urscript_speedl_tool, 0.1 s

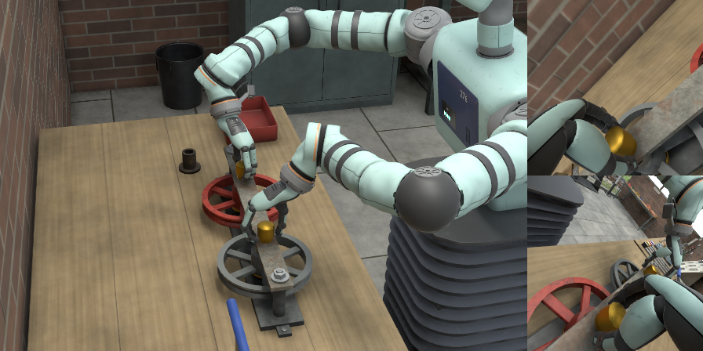R -40 857 1379, 0 100 0, 45 0 -90, 35, tips 13 15 104, 18 63 106, 4 63 105. L 7 858 1161, 0 100 1, 96 -1 29, 35, tips 13 -15 105, 18 -63 105, 4 -64 105. Base. Camera 970, 0 53 85, 100 0 0

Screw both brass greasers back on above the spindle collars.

speedl(in_tool([0.000, 0.000, 0.000, -0.03, -0.02, -2.01]), a=5) # right
rq_move(143) # right
set_thumb([0.000, 0.000, 0.000]) # right
set_index([0.000, 0.000, 0.000]) # right
set_middle([0.000, 0.000, 0.000]) # right
speedl(in_tool([0.000, -0.001, -0.005, 0.01, 0.02, -2.03]), a=5) # left
rq_move(144) # left
set_thumb([0.000, 0.000, 0.000]) # left
set_index([0.000, 0.000, 0.000]) # left
set_middle([0.000, 0.000, 0.000]) # left
set_base([0.000, 0.000, 0.00])
